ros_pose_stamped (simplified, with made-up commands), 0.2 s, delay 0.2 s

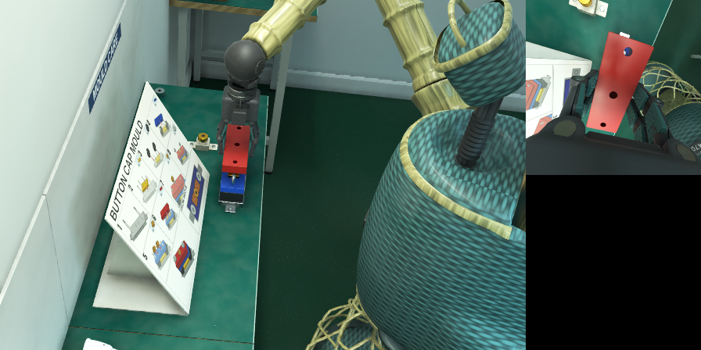R 542 -4 126, -1 0 -100, -92 -38 1, 56. Camera 85 1070 1099, 25 -70 -67, -90 -42 10
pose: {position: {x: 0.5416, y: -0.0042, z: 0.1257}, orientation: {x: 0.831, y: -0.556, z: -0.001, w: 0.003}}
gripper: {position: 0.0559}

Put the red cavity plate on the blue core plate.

pose: {position: {x: 0.5420, y: -0.0005, z: 0.1218}, orientation: {x: 0.831, y: -0.556, z: -0.003, w: 0.000}}
gripper: {position: 0.0459}
